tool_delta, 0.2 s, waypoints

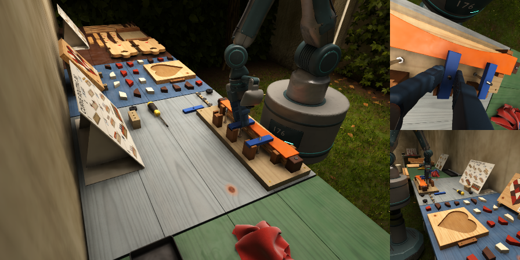R 200 500 767, 23 96 -18, 41 -26 -88, 24. Base. Camera 597, 2 58 82, 100 -3 0

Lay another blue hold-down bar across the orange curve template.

R499498506500500500476 B500500500
